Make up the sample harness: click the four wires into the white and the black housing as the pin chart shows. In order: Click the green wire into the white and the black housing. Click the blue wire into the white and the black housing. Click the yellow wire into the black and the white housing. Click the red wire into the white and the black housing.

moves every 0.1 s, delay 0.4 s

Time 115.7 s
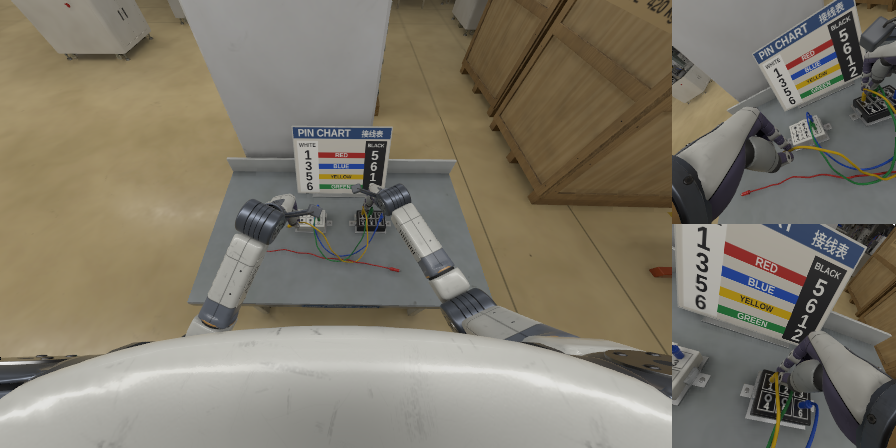C559 R527665370473596504518500598000t513540626i517554626m507544566r490542558l478541552e572626269 L472637337518598508513505401000t513463625i516448626m507456568r490458560l479460555e429632246 E500558

L501524524501499481500m500500499l500500499
L501525518501499483500
L500525513501499486500
L500525510501499490500
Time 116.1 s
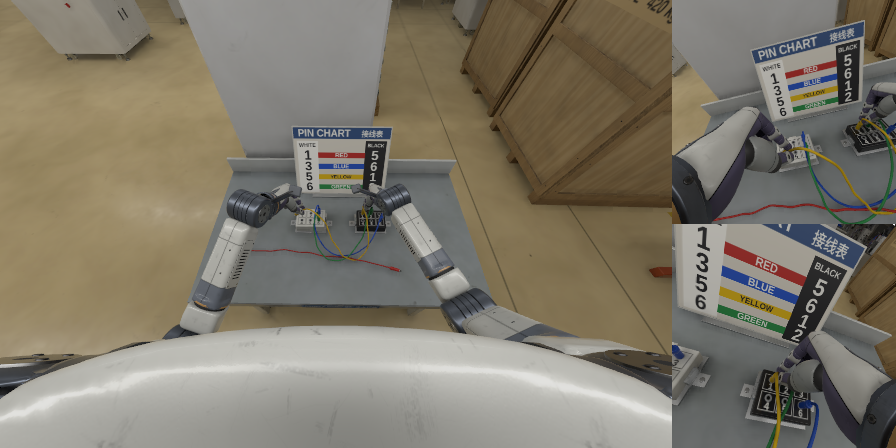C559 R527665370473596504518500598000t513540626i517554626m507544566r490542558l478541552e572626269 L473641349541591509515503401000t513463625i517448626m507456567r490458560l479460554e425631251 E500558

L501525508t502491498i500508498
L503526507m500500501r499500501l500500501
L503525506500500500500m500500502
L502523505
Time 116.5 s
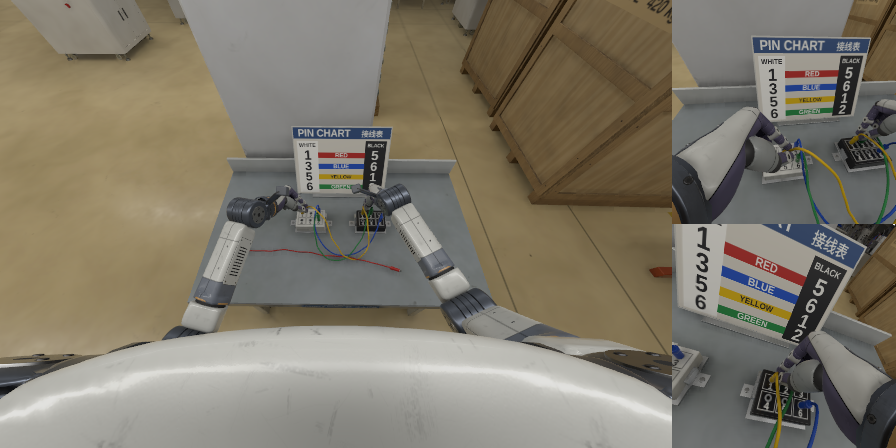C559 R527665370473596504518500598000t513540626i517554626m507544566r490542558l478541552e572626269 L474650358562578510517500401000t513463625i517448626m507456566r490458559l478460553e426631251 E500558

L501516503r500500501l501500501
hold
hold
hold
